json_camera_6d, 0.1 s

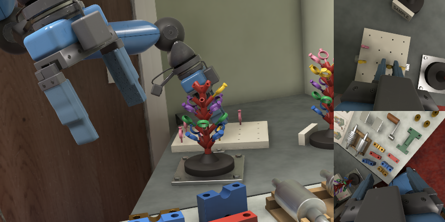R -68 2 600, 44 87 21, -49 43 -76, 94. L 120 19 1115, 53 84 13, -17 26 -95, 22. Base. Camera 350, -11 -97 -24
{"right": {"position": [-0.068, 0.002, 0.600], "rotation": [0.752, -0.233, -0.617, -0.489, 0.431, -0.759], "gripper": 0.094}, "left": {"position": [0.120, 0.019, 1.115], "rotation": [0.832, -0.478, -0.281, -0.173, 0.258, -0.951], "gripper": 0.022}, "base": [0.000, 0.000, 0.000]}

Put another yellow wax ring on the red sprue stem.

{"right": {"position": [-0.068, 0.002, 0.599], "rotation": [0.752, -0.234, -0.617, -0.489, 0.431, -0.759], "gripper": 0.094}, "left": {"position": [0.114, -0.011, 1.099], "rotation": [0.840, -0.433, -0.327, -0.223, 0.274, -0.936], "gripper": 0.021}, "base": [0.000, 0.000, 0.000]}
